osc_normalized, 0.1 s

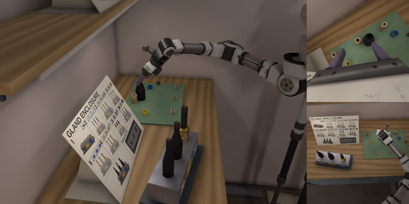R 917 -39 153, 56 -12 -82, -22 -98 0, 80. Base. Camera 563 1127 708, 22 -84 -49, -97 -24 -1

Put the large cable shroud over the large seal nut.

[0.021, -0.025, -0.012, -0.001, 0.001, 0.108, -0.45, 0.000, 0.000, 0.000]
